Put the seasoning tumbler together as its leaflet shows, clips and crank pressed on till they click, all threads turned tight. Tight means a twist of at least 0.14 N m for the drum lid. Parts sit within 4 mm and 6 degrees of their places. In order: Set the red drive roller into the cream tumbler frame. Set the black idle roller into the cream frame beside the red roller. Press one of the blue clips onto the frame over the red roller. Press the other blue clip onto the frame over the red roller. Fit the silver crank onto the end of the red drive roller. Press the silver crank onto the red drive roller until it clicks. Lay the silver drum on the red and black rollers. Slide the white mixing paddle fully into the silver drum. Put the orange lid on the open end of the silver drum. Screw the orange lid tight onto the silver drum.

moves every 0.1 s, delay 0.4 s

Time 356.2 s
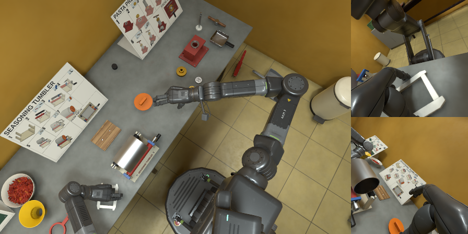C572 R490748346454589500411454500096t515488623i524605624m506606625r490540566l478539560e611712351 L418804248501600500400501506096t515512623i523398625m506394626r490460566l478461560e435742191

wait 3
L500500500
L500497500
R499498498 L499492500
R496494495500500499500 L499484499500498500500m500501500e496491495
R491489489 L500477499501497499500m500497500
R483485479500500497500 L499474497502492499500
R475484469500500496500 L499475496503487498500
R465484458500501495500 L498479495504480497500m500499499
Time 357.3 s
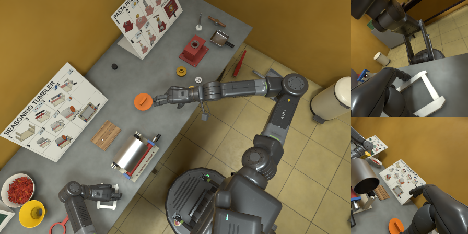C572 R490748346454589500411454501096t515488623i524605624m506606625r490540566l478539560e611712351 L418804248500600500400500505096t515512623i523398625m506397626r490460566l478461560e435741191

R459487450500501494500e428527518 L498483494506475495500
R455491446500501494500 L498487493507472495500
R453495444500501493500 L498487492507470494500
R453498444500501493500 L499488493507470494500
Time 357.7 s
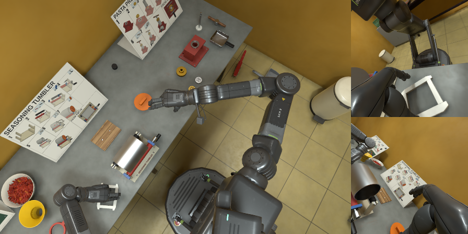C572 R484743339457590500410457501096t515488623i524605624m506606625r490540566l478539560e603717354 L418795247501600502400501496096t515512623i523398625m506394626r490460566l478461560e433738186

R453499443500500493500 L499488493507469494500e510499457
R454499444500500494500 L499488493507470495500e512496456
R454499443500501494500 L500487493507469495500
R455498444500501494500e424490466 L500486492507470495500
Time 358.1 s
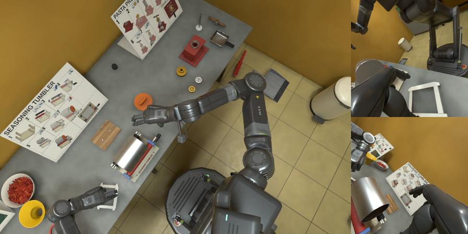C572 R468740319465594500407465502096t515488623i524605624m506606625r490540566l478539560e573727359 L417789246505599512408509462096t515512623i523398625m506394625r490460566l478461560e435739172

R455498444500501494500 L500484492508470495500
R455499446500500494500 L499480491508470495500
R456503447499500494500 L499476489507470495500
R460511453499501494500 L498471487507469495500
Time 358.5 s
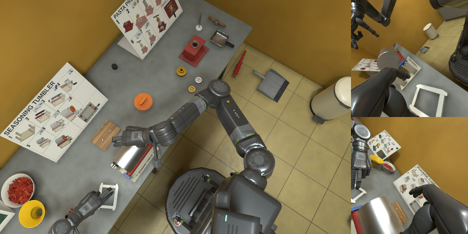C572 R450740297474596500404474503096t515488623i524605624m506606625r490540566l478539560e538729350 L416785243505597523432520429096t515512623i523398625m506394625r490460566l478461560e440738156

R467522460499501494500 L498468486507469495500
R475537470500501494500 L498466486507470495500
R482550478500500495500e487509476 L498465486507471495500
R487562485499500495500e491501486 L498462485506473496500
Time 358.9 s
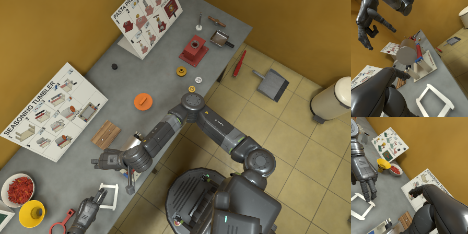C572 R433741276483598501402483503096t515488623i524605624m506606625r490540566l478539560e513724333 L416778240500594534467532411096t515512623i523397625m506394625r490460566l478461560e447733140

R490566489499500495500e492494489 L497460484505477496500
R492563492499501495500e493502486 L497459485504483497500
R494553493499501496500e495512484 L497462486503488498500
R496540495 L498469489502494499500
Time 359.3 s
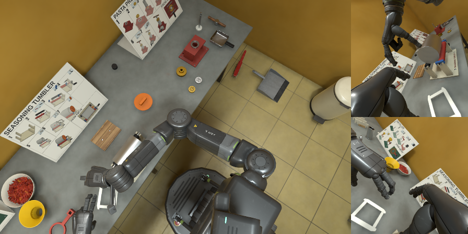C572 R423754262492600501400492505096t515488623i524605624m506606625r490540566l479539560e503726318 L414765234491591541506541409096t515512623i523397625m506394625r490460566l478461560e455718126

R498527497500500499500 L499477492
R499512499 L500486497
R501504500500500500500
hold
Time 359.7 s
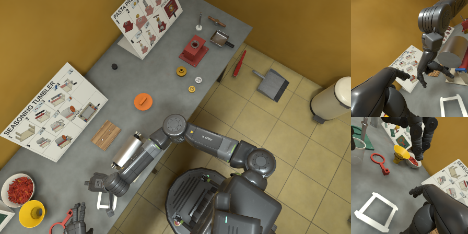C572 R419777258499600500400499506096t515488623i524605624m506606625r490540566l479539560e501727313 L412750228484589543530546416096t515512623i523397625m506394625r490460566l478461560e462704120

hold
L501499501
hold
hold
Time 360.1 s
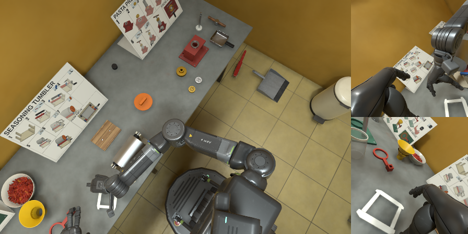C572 R418785257500600500400500506096t515488623i524605624m506606625r490540566l479539560e501730311 L412744226483589543532546417096t515512623i523397625m506394625r490460566l478461560e465701118

hold
hold
R502498501 L502499503
hold
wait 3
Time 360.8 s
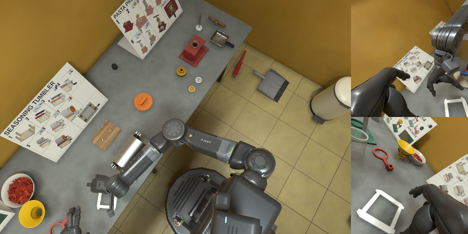C572 R418785257500600500400500506096t515488623i524605624m506606625r490540566l479539560e501731311 L412744226484589543532546417096t515512623i523397625m506394625r490460566l478461560e465701118

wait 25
R501504500
R500511499
R499521498
R498528498
R498532498
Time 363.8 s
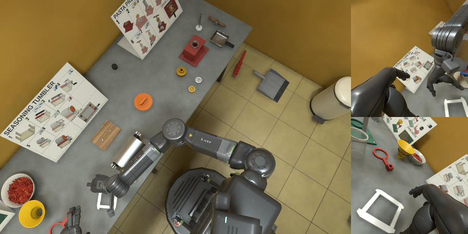C572 R419785257500600500400500506096t515488623i524605624m506606625r490540566l479539560e501730311 L412744226484589543532546417096t515512623i523396625m506394625r490460566l478461560e464701119

R498532498
R499526499
R500519499
R501511500e502510494
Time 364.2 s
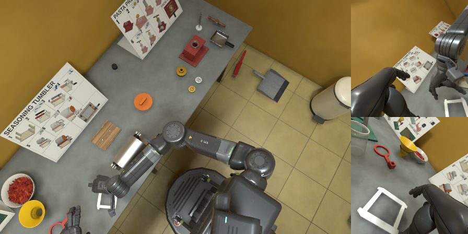C572 R418790256500600500400500506096t515488623i524605624m506606625r490540566l479539560e501734309 L412744226484589543532546417096t515512623i523396625m506394625r490460566l478461560e464701119

R501506500e503510495
R501502501
hold
hold
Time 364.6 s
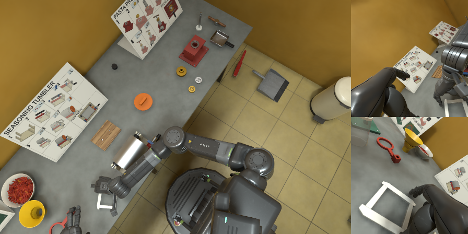C572 R417803256500600500400500506096t515488623i524605624m506606625r490540566l479539560e502740305 L412744226484589543532546417096t515512623i523396625m506394625r490460566l478461560e464701119

hold
hold
hold
hold
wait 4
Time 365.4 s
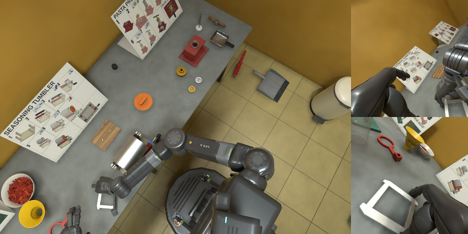C572 R417805256500600500400500506096t515488623i524605624m506606625r490540566l479539560e503743304 L412744226484589543532546417096t515512623i523396625m506394625r490460566l478461560e464701119

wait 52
Rt500509501i500493501m500495500
Rt500510501i500492501m500494500
Rt500508501i500493500m500494500
Rt500501500i500500501m500494500
Rt500505501i500497501m500498501
Rt500516502i500491501m500494501r500500499l500501499
Rt501527501i499486501m500489500r500500497l501500497
Rt501532500i499484502m500486500l501501497
Rr500500497
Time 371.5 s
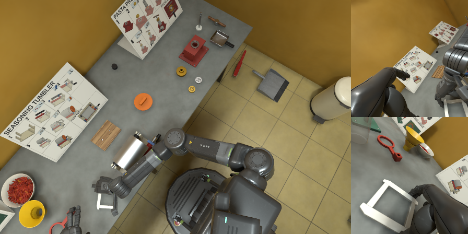C572 R417805256500600500400500506092t515494624i524601625m506601625r490540566l479539560e503743304 L412744226484589543532546417096t515512623i523396625m506394625r490460566l478461560e464701119

Rr500500497l501500498
Rm500486500l500500498
R501500500t502530500r500500497l500500498
hold
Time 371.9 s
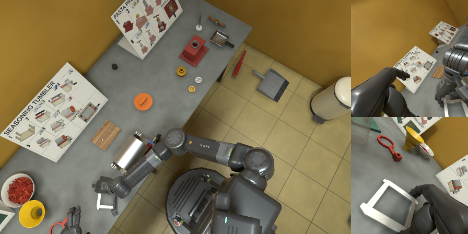C572 R417804256500600500400500506088t515497624i524600625m506600625r490540563l479540557e503743304 L412744226484589543532546417096t515512623i523396625m506394625r490460566l478461560e464701119

Rr500501497l500501498
hold
R501499500
R501496500r500501498l500501498
R501490501
R501481501
R502469502r499502499
R503458502
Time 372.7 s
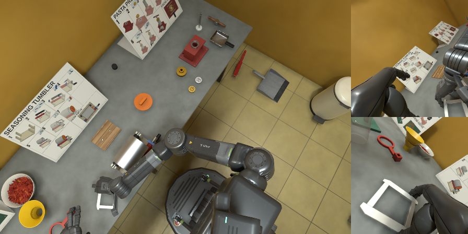C572 R417805255499600500400499506088t515497624i524600625m506600625r490541558l479541553e503743304 L412744226484589543532546417096t515512623i523396625m506394625r490460566l478461560e464701119

R504448504500499502500e497476516
R506439506500499503500e498472519
R508433508500499504500e499462522
R509431509500500504500e500457522
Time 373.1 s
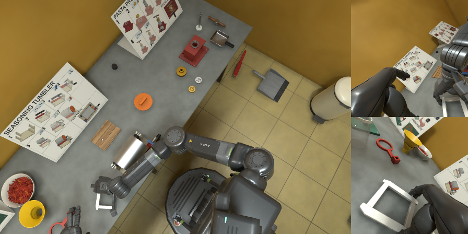C572 R417799256500600500400500506088t515497624i524600625m506600625r490542556l478542551e502740306 L412744226484589543532546417096t515512623i523396625m506394625r490460566l478461560e464701119

R510430510500500505500e501462519
R511432510500500505500
R514438515500499505500
R520447522500499505500 L502498503
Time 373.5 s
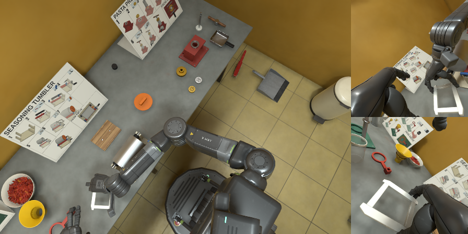C572 R419777258496600500400496505088t515497624i524600625m506600625r490543556l478542551e502730314 L412744226484589543532546417096t515512623i523396625m506394625r490460566l478461560e464701119

R528462531500499505500 L505500510
R535475540500499506500 L509502519
R541488547500499506500e544501545 L513505528
R545495553500500506500e554504547 L514505532
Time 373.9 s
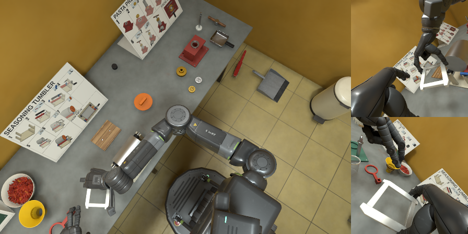C572 R422751262489599500401489505088t515497624i524600625m506600625r490543556l478542551e503717322 L412744226484589543532546417096t515512623i523396625m506394625r490460566l478461560e464701119

R547500554500500506500e562508544 L512504529
R548501554500499506500e569509540 L509502521
R548500554500499506500e574507534 L505500511
R548500554501499506500e579505528
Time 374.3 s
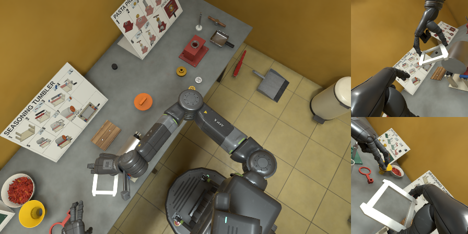C572 R434740276481598500402481503088t515497624i524600625m506600625r490543556l478542551e516714337 L414746232484589543532546417096t515512623i523396625m506394625r490460566l478461560e461706121

R548499554501499506500e583502520 L502499500
R548500554500499506500e588499512
R548499555500500506500e591494504
R548501555500500506500
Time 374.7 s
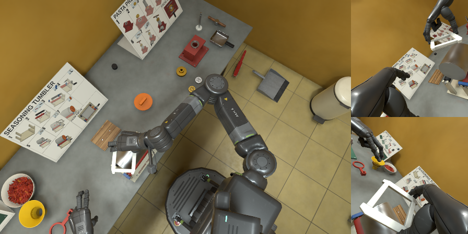C572 R451740298472596500404472502088t515497624i524600625m506600625r490543556l478542551e541717354 L417747241484589543532546417096t515512623i523396625m506394625r490460566l478461560e456715125

R546505554500499506500
R544509551500499506500
R538513544500500505500
R530514535500500504500
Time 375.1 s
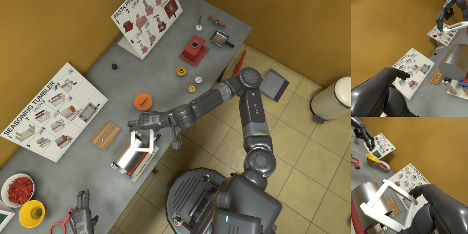C572 R466740316465594500406465501088t515497624i524600625m506600625r490543556l478542551e575717360 L418747241483589543532546417096t515512623i523396625m506394625r490460566l478461560e456715125

R520514525500500503500
R512511516500500502500
R505507507
R501502502
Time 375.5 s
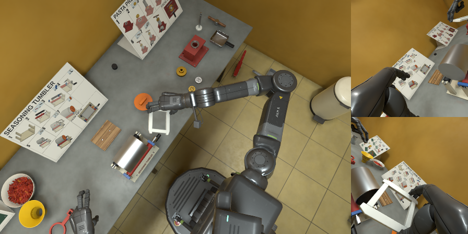C572 R485743339457590500410457500088t515497624i524600625m506600625r490543556l478542551e604712354 L418747241483589543532546417096t515512623i523396625m506394625r490460566l478461560e456715125

R500500500i498483502m501486500
hold
hold
hold
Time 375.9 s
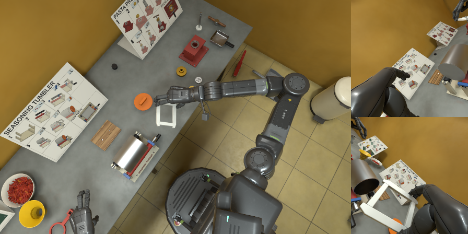C572 R490747346454589500411454501088t515497624i524600625m506600625r490543556l478542551e611710351 L418747241483589543532546417096t515512623i523396625m506394625r490460566l478461560e456715125

L499500500
R498500499
L499501499
hold
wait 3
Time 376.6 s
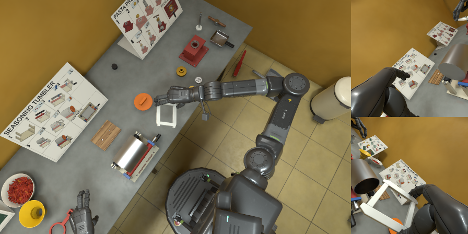C572 R490747346454589500411454501088t515497624i524600625m506600625r490543556l478542551e611710351 L418747241483589543532546417096t515512623i523396625m506394625r490460566l478461560e456715125

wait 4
B500500501
B499504511
B498510528
B497516544
B496517547
B497514536
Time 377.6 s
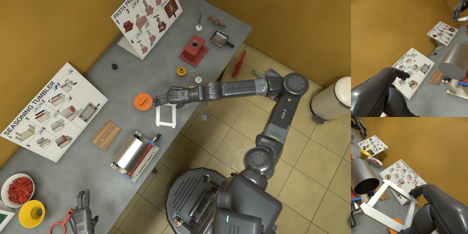C572 R490747346454589500411454500088t515497624i524600625m506600625r490543556l478542551e611710351 L418747240483589543532546417096t515512623i523396625m506394625r490460566l478461560e456715125

B499507518
hold
hold
hold
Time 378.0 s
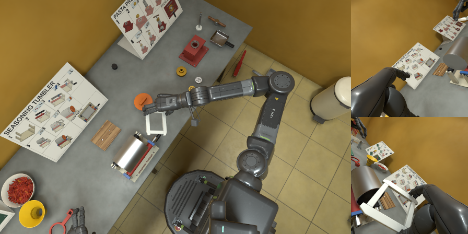C572 R476747334454589495412454491088t515497624i524600625m506600625r490543556l478542551e596711352 L415747222479589541540546421096t515512623i523396625m506394625r490460566l478461560e465714111

hold
hold
hold
hold
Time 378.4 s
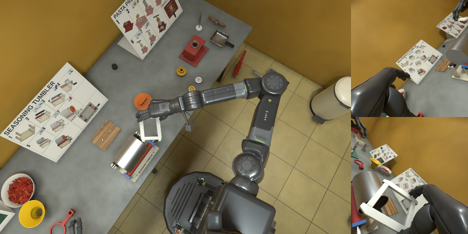C572 R472747330455589494412454488088t515497624i524600625m506600625r490543556l478542551e591710352 L415747216478589541543546422096t515512623i523396625m506394625r490460566l478461560e468715107

L500499501
hold
hold
hold
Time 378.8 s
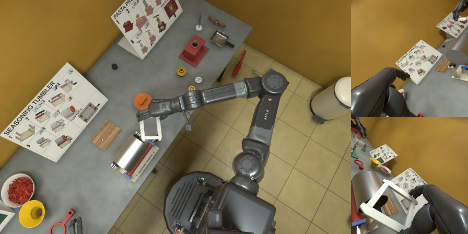C572 R472747330454589494412454488088t515497624i524600625m506600625r490543556l478542551e591710352 L415747216478589541543546422096t515512623i523396625m506394625r490460566l478461560e468715107

hold
hold
hold
hold
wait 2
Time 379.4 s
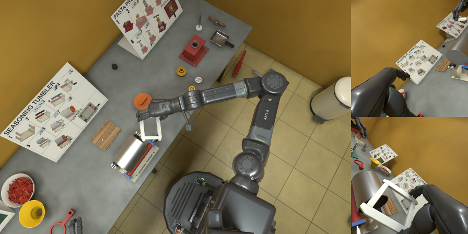C572 R472747330454589494412454488088t515497624i524600625m506600625r490543556l478542551e591710352 L415747216478589541543546422096t515512623i523396625m506394625r490460566l478461560e468715107

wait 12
R501499501500503499500 L502500507499499500500
R502499503499507497500 L505499515498498500500
R504499506499513495500 L510499529497496500500
R505499509498518493500t503529500m500485501 L514498540496494499500
R506500511498523491500 L518497554495491499500
R507502513497526490500 L519496561494489500500
R507509513497527490500 L521496565493488500500
